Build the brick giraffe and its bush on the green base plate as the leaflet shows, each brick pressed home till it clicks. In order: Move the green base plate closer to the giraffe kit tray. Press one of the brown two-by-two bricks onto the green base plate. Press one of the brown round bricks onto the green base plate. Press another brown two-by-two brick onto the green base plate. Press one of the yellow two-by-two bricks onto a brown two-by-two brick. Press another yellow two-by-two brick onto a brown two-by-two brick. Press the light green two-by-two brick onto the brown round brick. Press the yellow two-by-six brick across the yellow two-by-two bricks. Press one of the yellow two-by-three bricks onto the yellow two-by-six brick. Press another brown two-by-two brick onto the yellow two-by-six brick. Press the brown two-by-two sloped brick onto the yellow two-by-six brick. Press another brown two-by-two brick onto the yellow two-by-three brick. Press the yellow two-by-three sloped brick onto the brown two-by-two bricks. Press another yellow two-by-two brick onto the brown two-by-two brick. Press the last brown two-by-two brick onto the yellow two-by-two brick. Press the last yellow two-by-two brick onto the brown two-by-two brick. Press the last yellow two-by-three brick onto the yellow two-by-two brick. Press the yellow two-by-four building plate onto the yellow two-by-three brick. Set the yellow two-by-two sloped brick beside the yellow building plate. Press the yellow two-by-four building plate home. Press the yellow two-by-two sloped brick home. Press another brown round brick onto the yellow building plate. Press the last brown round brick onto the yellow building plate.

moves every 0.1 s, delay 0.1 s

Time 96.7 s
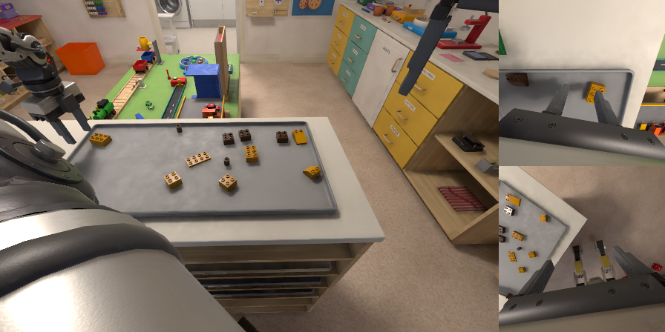C546 R558533300500600500577500436110e592490237 L386596370500600500521500598047e401512305 E540546

L507507509500501500500
hold
hold
L499500500
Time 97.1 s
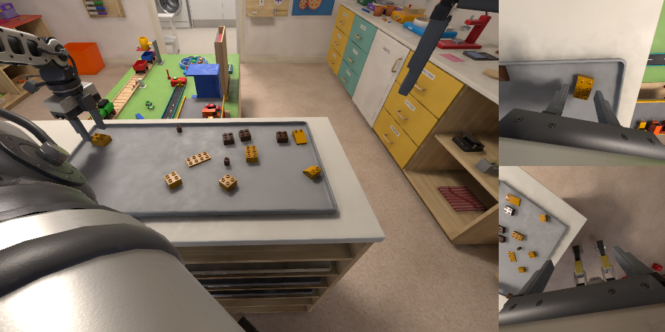C546 R559533300500600500577500436110e592490237 L390599375500600500523500597047e402517309 E540546

hold
L500503501
L502506502500502500500
L502509502
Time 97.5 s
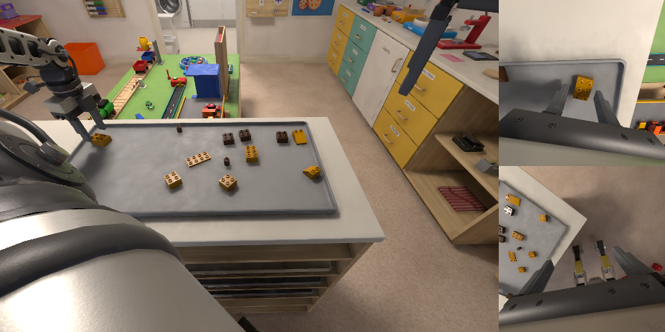C546 R559533300500600500577500436110e592490237 L390600375500600500523500597047e402517310 E540546

L501512501500501500500
L500512500
L500510500
L500507500
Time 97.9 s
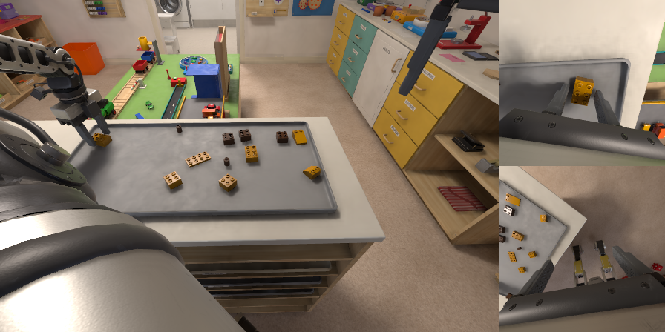C546 R559533300500600500577500436110e592490237 L390605375500600500525500597047e403520311 E540546

hold
hold
L500499500500500500460
L500500500500500500460
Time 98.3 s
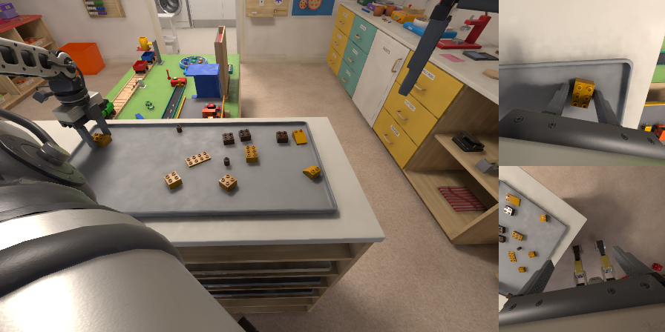C546 R559533300500600500577500436110e592490237 L390606375500600500525500597047e403521311 E540546

L500500500500500500461
hold
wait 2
L500487500
L499475498
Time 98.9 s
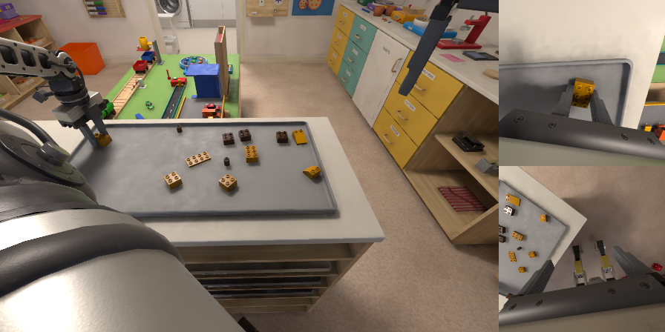C546 R559533300500600500577500436110e592490237 L390606375500600500525500597030e403521311 E540546

L491471487500499500500
L483474473500497500500
L476478463500495499500
L474483458500495499500
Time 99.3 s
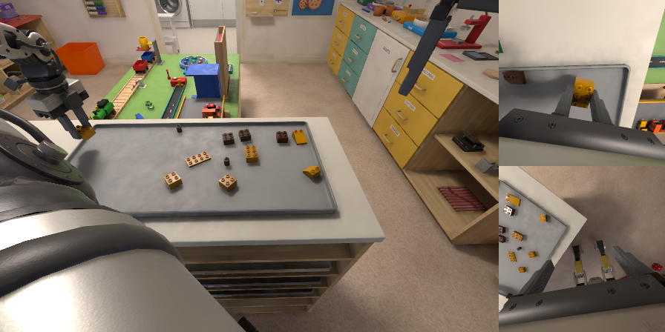C546 R559533300500600500577500436110e592490237 L385593367499600500522500598030e401510305 E540546

L473486457500495500500
L472487457499495500500
L472488457499495500500
L472489456500494500500
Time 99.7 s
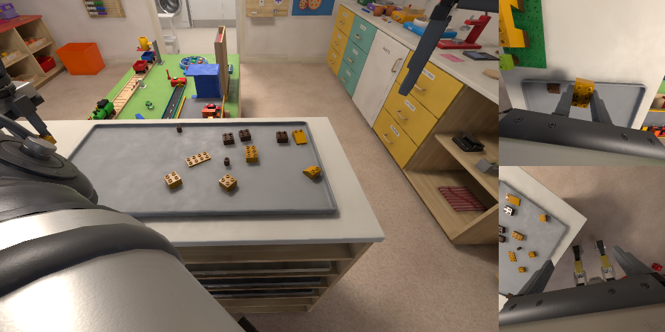C546 R559533300500600500577500436110e592490237 L373587348500600500514500599030e399499291 E540546

L472491456500494500500
L472494456499495500500
L472497457499495500500
L473500458500495500500
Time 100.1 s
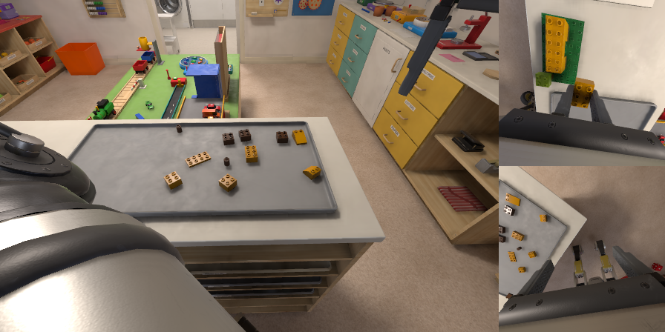C546 R558533300500600500577500436110e592490237 L361584329500600500506500600030e397495278 E540546

L478504466500496500500
L485508477
L493508489499499501500
L498504497
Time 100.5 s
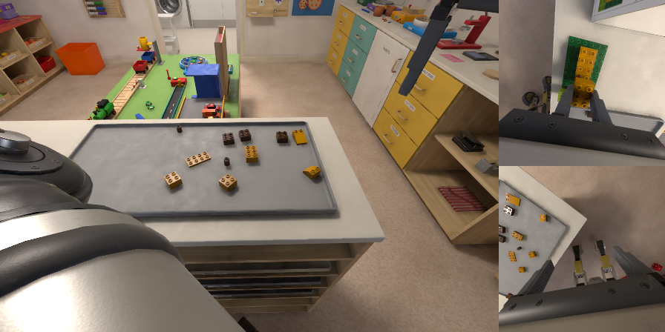C546 R559533300500600500577500436110e592490237 L353586316500600500501500600030e396496269 E540546

L500502500
hold
hold
hold
L500503501
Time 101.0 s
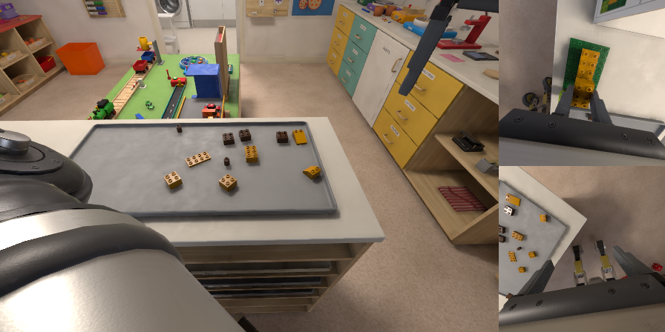C546 R559533300500600500577500436110e592490237 L352587315500600500500500600030e396497269 E540546

L500505501501500499500
L500505501
L499504500500500500500
L499504500
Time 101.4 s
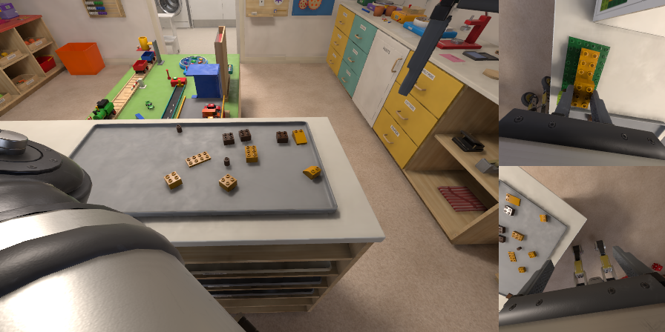C546 R559533300500600500577500436110e592490237 L353589316501600501500499600030e395498270 E540546

L500504500
L500504500
L500505500
L500511500
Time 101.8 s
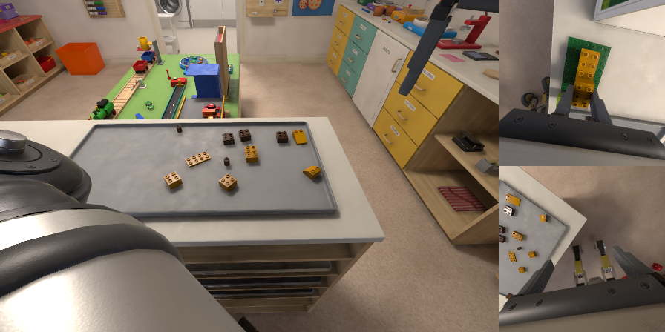C546 R558533300500600500577500436110e592490237 L352590316500600500500500600030e394499270 E540546

L500518500
L500519500
L500518500
L501512500
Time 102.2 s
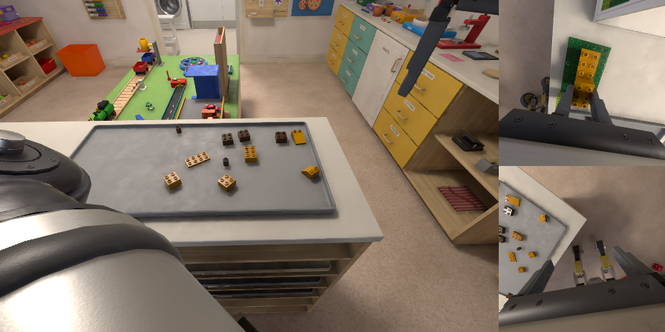C545 R558533300499600500577501436110e591490238 L351591316500600500499500600030e393500271 E540546

L500506500
L500504500
hold
hold
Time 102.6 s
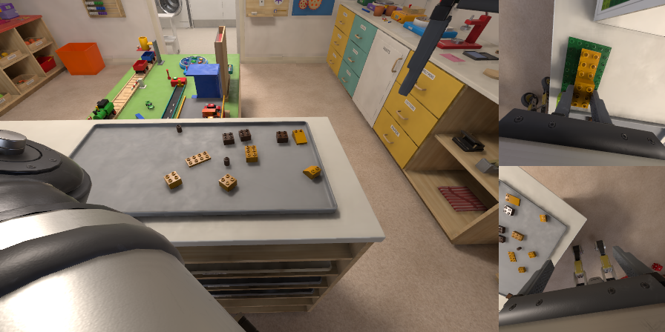C546 R559533300500600500577500436110e592490237 L352591316500600500500500600030e394499270 E540546

hold
L500512500
L501519500
L501518500
L501517500
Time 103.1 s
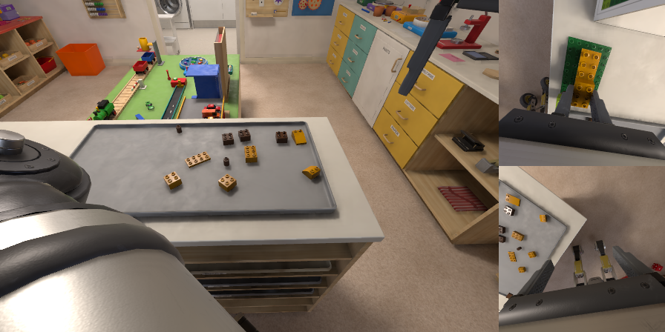C545 R558533300499600500577501436110e591490238 L351592316500600501500499600030e393500271 E540546

L501509500
L501502500
L501500500
hold
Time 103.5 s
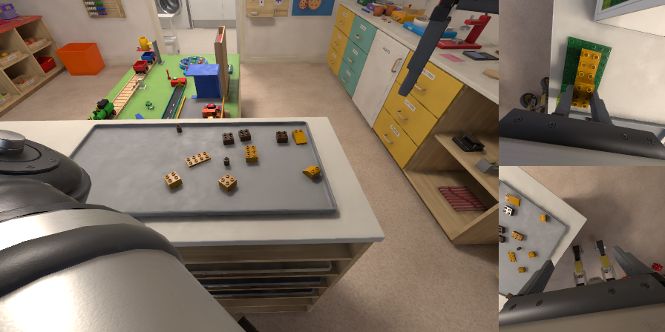C546 R559533300500600500577500436110e592490237 L352591316500600501500499600030e394499270 E540546

hold
hold
L500500500500500500514
hold
hold
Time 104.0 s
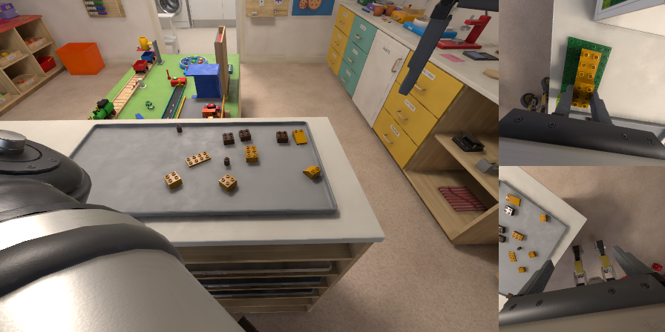C546 R558533300500600500577500436110e592490237 L352591316500600501500499600035e394499270 E540546

hold
L500498500
L500487500
L503476502
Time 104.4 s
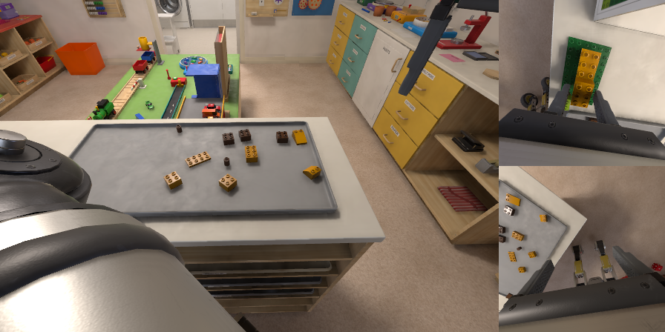C546 R558533300500600500577500436110e592490237 L352590316500600500500500600044e394499270 E540546

L518477508500499500503
L535484515
L544493520500498500500
L548499522500497500500e515481515
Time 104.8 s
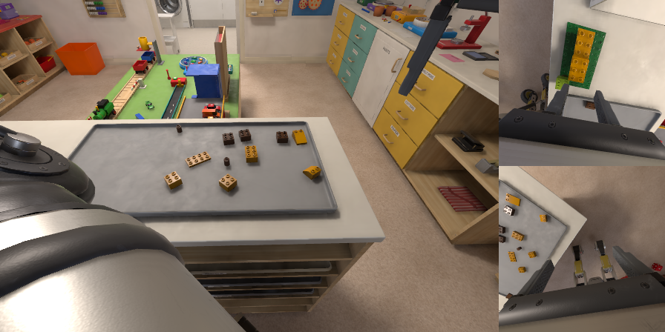C546 R558533300500600500577500436110e592490237 L363582320500600500499500600047e399491269 E540546

L550503523500497499500e515483519
L551504523500498499500
L550505523500498499500
L549506522500498500500
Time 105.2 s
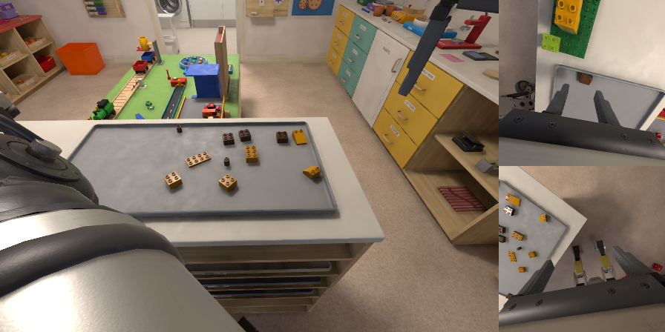C546 R558533300500600500577500436110e592490237 L385583331500600500495500600047e405484277 E540546

L549506522500497500500
L550506523
L550507523500498499500
L549507522501497499500
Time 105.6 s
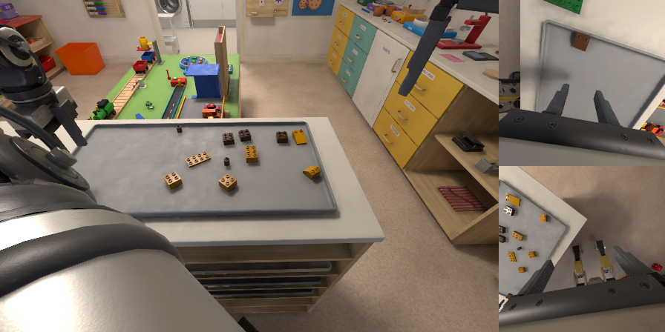C546 R558533300500600500577500436110e592490237 L407586341500600500492500600047e412481288 E540546

L549507522501497500500
L550507523500498500500e522501530
L550507523500498499500e523503530
L549507523500497499500
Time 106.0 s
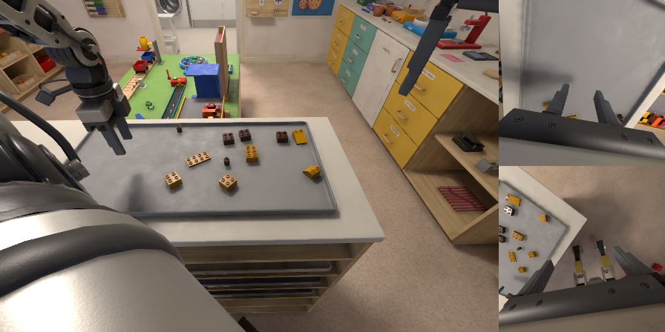C546 R559533300500600500577500436110e592490237 L428589351499600500488500599047e420480301 E540546

L549506523501497500500
L550506523501498500500e521510527
L550506523500498499500e519513525
L549507523500498499500e518517525
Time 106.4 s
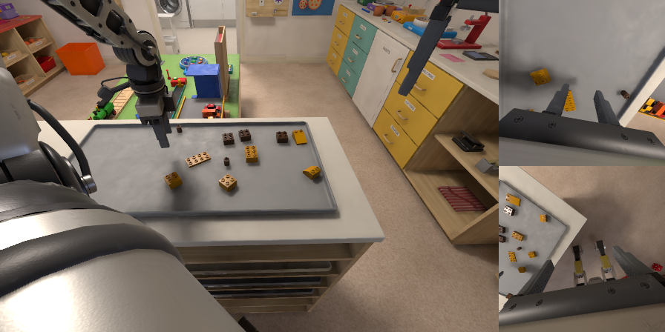C546 R558533300500600500577500436110e592490237 L450592361499600500484500599047e430484314 E540546

L549506523501498500500e520518524
L550506523501497500500e523519523
L549506522e525520522
L545507521500498499500e522522520
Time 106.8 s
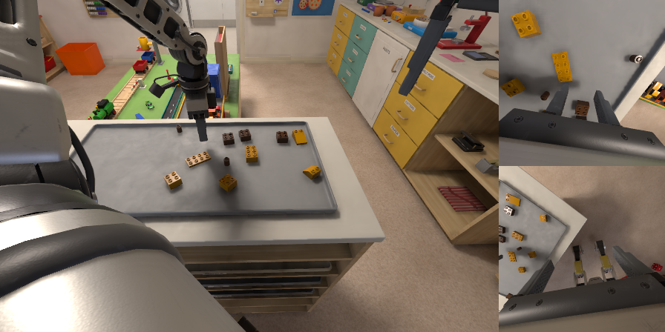C546 R559533300500600500577500436110e592490237 L472595371499600500480500598047e440491325 E540546

L534509516e519519515
L522511510
L511507505
hold
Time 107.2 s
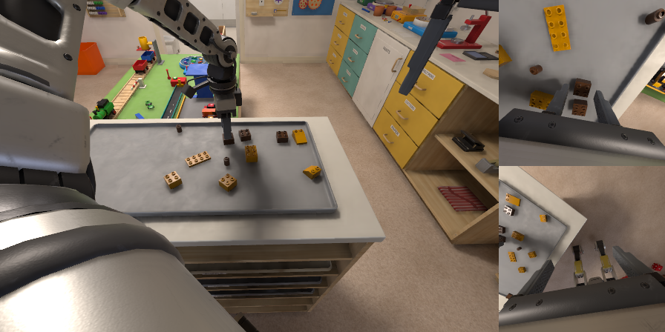C546 R559532300500600500577500436110e592490237 L485599377500600499478501598047e449499332 E540546

hold
hold
L500500500
hold
L500504500
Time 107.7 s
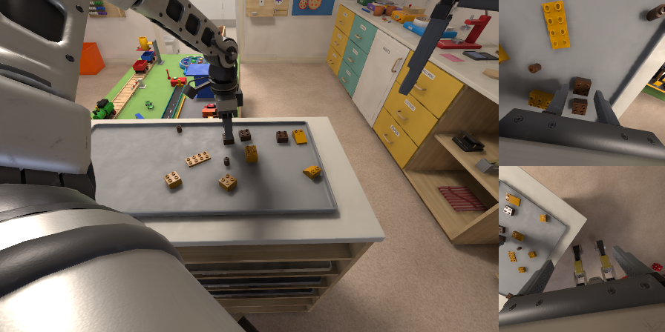C546 R559532300500600500577500436110e592490237 L485599377500600500478500598047e450500332 E540546

L500511500
L500515500
L500515500
L500510500
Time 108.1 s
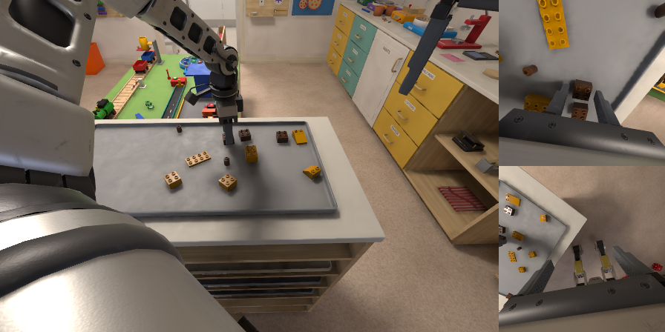C546 R558532300500600500577500436110e592490237 L485604377500600500478500598047e451502334 E540546

L500505500
hold
hold
L500499500500500500460
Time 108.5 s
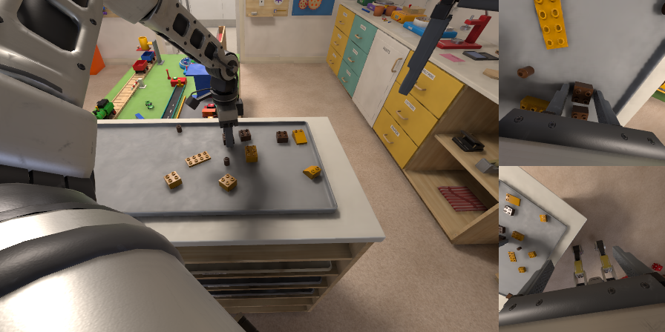C546 R558532300500600500577500436110e592490237 L485606377500600500479500598047e452503334 E540546

L500499500500500500460
L500500500500500500460
L500500500500500500490
L500500500500500500490
L500500500500500500490
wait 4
L500487500
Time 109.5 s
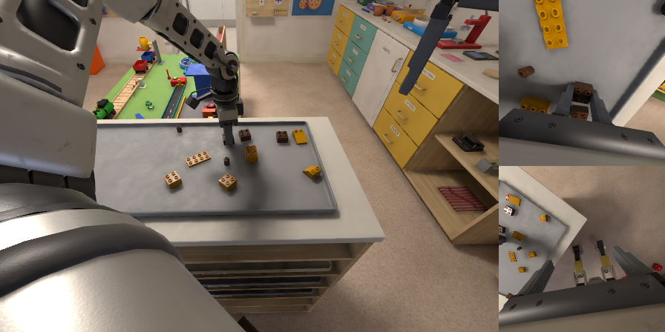C546 R559532300500600500577500436110e592490237 L485606377500600500479500598030e452503334 E540546

L497475499
L483474493500501500500
L468479486
L457485482500501500500
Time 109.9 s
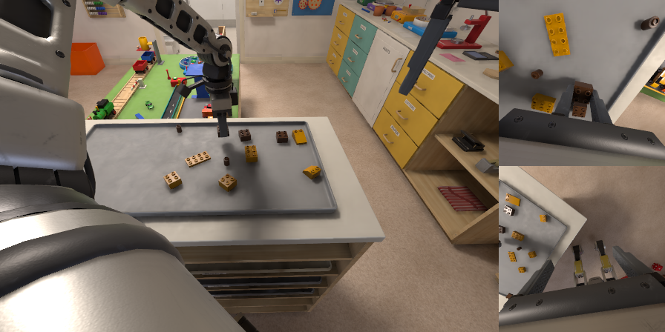C546 R558533300500600500577500436110e592490237 L480596375500600500479500598030e447498331 E540546

L453491480500502500500
L451494479499502500500
L451494479499502501500e466490474
L451494479500502501500e472488472
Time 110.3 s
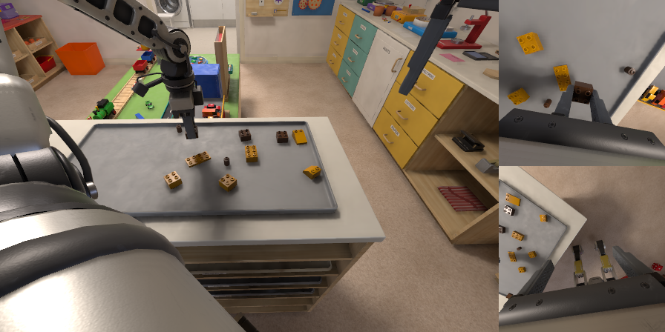C546 R559533300500600500577500436110e592490237 L460592366501600500482500598030e428493321 E540546

L450494480500503501500e475489471
L450494479e478490470
L450493479499502501500e482489469
L450493480500502501500e484490469
